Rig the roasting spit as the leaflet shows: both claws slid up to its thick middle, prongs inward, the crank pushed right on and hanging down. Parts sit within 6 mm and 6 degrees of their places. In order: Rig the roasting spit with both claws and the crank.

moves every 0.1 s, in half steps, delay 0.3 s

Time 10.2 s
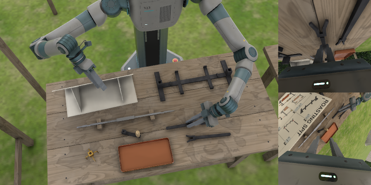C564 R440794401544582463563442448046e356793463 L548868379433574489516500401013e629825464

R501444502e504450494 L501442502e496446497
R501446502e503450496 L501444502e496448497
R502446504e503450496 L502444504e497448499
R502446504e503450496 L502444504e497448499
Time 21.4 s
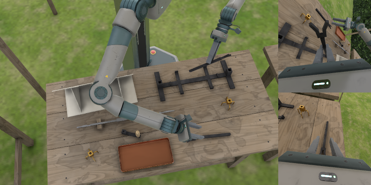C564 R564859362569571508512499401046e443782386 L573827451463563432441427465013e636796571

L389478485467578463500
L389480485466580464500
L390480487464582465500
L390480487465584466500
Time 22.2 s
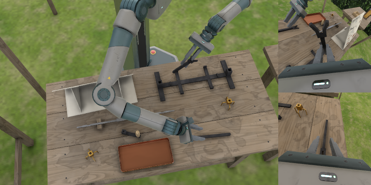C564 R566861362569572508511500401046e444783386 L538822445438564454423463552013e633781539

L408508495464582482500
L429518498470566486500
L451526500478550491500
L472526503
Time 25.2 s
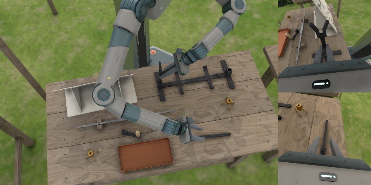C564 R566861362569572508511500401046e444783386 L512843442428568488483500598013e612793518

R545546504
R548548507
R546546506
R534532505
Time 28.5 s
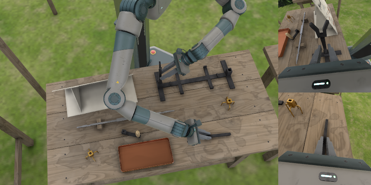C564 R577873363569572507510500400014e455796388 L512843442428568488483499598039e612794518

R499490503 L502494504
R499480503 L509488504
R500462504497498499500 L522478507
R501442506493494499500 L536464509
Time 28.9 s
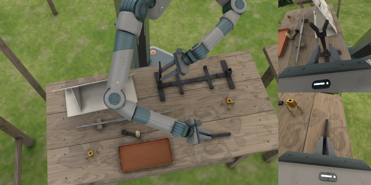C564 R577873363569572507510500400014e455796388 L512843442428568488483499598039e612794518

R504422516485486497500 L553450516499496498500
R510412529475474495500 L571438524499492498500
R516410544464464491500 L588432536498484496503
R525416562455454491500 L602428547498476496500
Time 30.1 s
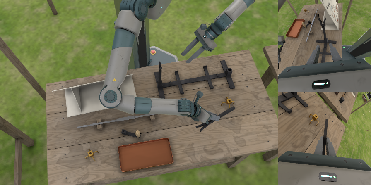C564 R586845384572569507554450432014e453786385 L550819459438571467453501588042e641772554

R539456599441442490500e549514495 L625438573508452498500
R537458603441442490500e555518497 L627438572508452498500
R537460603441440490500e559516497 L623440570510452497500
R537458603438440489500e569516499 L617444566511454499500
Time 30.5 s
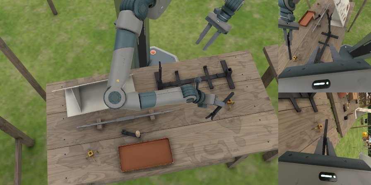C564 R592839399573568508567431472014e459788384 L571809470450574455432499573042e647762577

R536460601438438489500e573512499 L598452556509460500500
R536460601436438490500e580512499 L573462541506470499500
R536460601436438490500e585508499 L548476527504480500500
R536462601436438490500e596504503 L523486515
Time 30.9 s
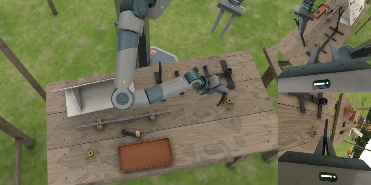C564 R598833416574567509565426519014e469791383 L590800481464577447415496552042e647752597

R534462602436436490500
R534464602436436492500
R532464603436434492500
R533468604433434492500e615484511
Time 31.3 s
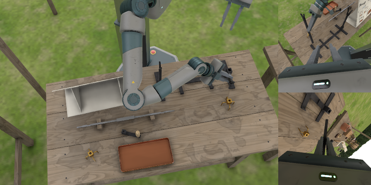C564 R604827431574567510546439564014e483792383 L598796486470578445410495542042e647750603

R531476601436434492500e613480514
R528492594440438492500e603480517
R520508575450448494500 L498498501
R514522554461460495500
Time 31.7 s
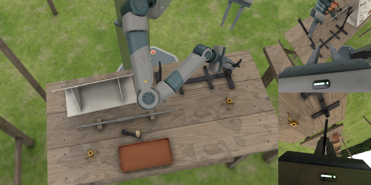C564 R610822448572568512515468594014e501790385 L599796486470578445409495542042e647750603

R506528533475474495500
R502524517487486497500
R499516507495494498500
R497508504
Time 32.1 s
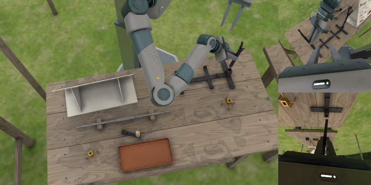C564 R614824459571570513486495599014e512789387 L599796486470578445410495542042e647750603

hold
hold
hold
hold
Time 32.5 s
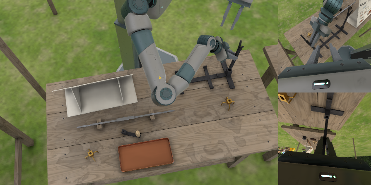C564 R614827461571570513482499598014e512791388 L599796486470578445410495542042e647750603

hold
hold
R496496500 L496500500
hold
hold
L496498502
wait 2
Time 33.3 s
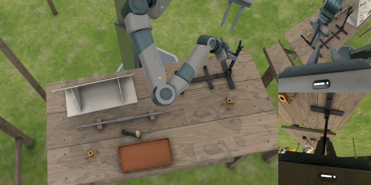C564 R614827461571570513482499598014e512791388 L599796485470578445410495542042e647750602

R498500501497500499500
R497504499 L498498501
R497512499
R497520499
R498526501
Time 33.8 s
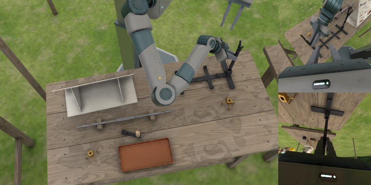C564 R614828460571570513482500598014e512791388 L598796486470578445410495542042e647750602

R498532501
R498540501e492518506
R497548499
R496552502
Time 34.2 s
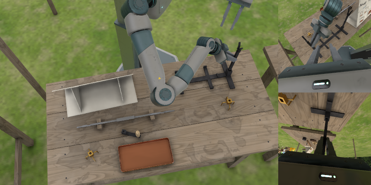C564 R614832460571570513482500598014e511793389 L598796486470578445410495542042e647750602

R496548500
R498536501
R498524501
hold
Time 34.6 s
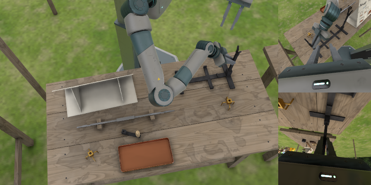C564 R614840460571570512482500598014e508797390 L598796486470578445410495542042e647750602

hold
hold
R498500501500500500526
hold
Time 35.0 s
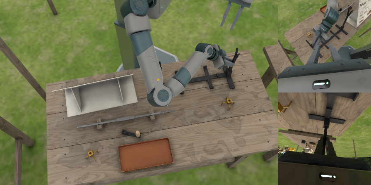C564 R614843460571569512482501598014e508799391 L598796486470578445410495542042e647750602

hold
hold
R496498502
hold
R493494499
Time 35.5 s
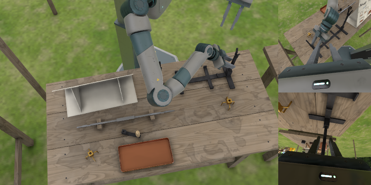C564 R614844460571570512482501598040e508799391 L599796486470578445410495542042e647750602

R488488499
R476476497
R460462491
R443454477498500501500e460460471
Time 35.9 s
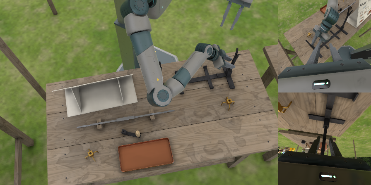C564 R614843460571570512482501598040e507799391 L598796486470578445410495542042e647750602

R429454458496500502500e437448460
R418464432495498503493e408436455
R412482406493498504500e378430454
R405498384490496503500e357424461
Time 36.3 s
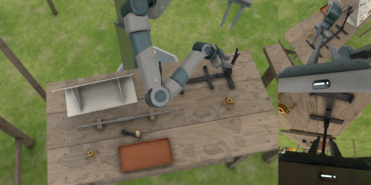C564 R608838458571570512482501598040e501794387 L599796486470578445410495542042e647750602

R401510376487496505500e349420469
R396516371486496507500
R393518370484496508500
R390520372484498513500
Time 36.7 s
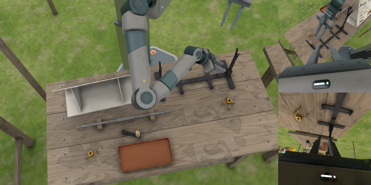C564 R594835443569571510481505598033e480783380 L598796485470578445410495542042e647750602

R384520375484498513500
R383520376484500517500
R378520376483500520500
R377520378481502525500
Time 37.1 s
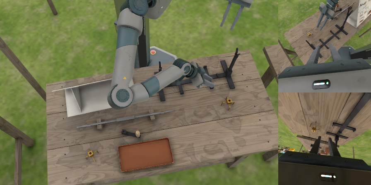C564 R576838422566575505478512597033e456770379 L598796485470578445410495542042e647750602

R374520380482504531500
R370520382483506538500
R368520383486508543500
R365522385487510549500
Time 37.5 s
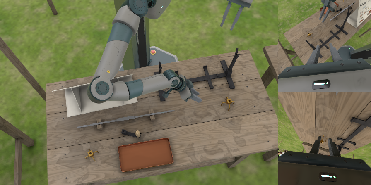C564 R557842402557582498477519595033e439759383 L598796485470578445410495542042e647750602

R360524388491512556500
R356524389492514567500
R352526394496516576500
R352530403498518584500
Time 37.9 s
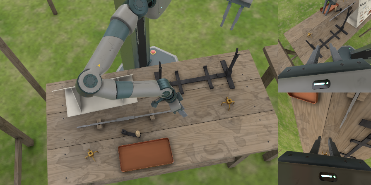C564 R536846382536593489476521595033e432753386 L598796485470578445409495542042e647750602

R354536413502520591500e584546466
R368538430504518588500e595556467
R390536446506514578500e597554471
R420530467505510558500
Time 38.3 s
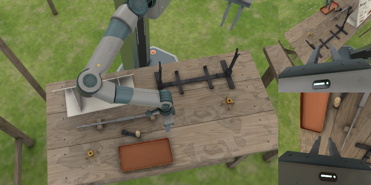C564 R512851365495599486477513597033e438756384 L598796485470578445409495542042e647750602

R449524483501506538500
R472516494
hold
hold
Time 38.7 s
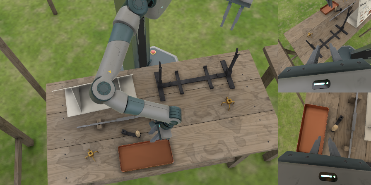C564 R495857356456589492482500598033e450763380 L598796485470578445410495542042e647749602

hold
hold
hold
R501498502
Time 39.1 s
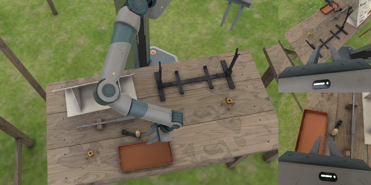C564 R493859355451587491483500599033e451764380 L598796485470578445409495542042e647750603

hold
R502498504
hold
hold
R501498502
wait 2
R492506502
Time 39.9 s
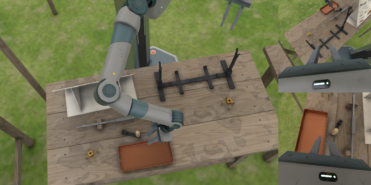C564 R493859355451587491483500599033e451765380 L598796485470578445410495542042e647750602

R485518501
R473538500
R466552499
R463558499
R467554497500500500500
R475540499
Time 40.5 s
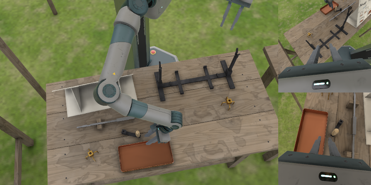C564 R491863355451587491483500599033e450766380 L598796485470578445410495542042e647750602

R484524499
R492510502
hold
hold
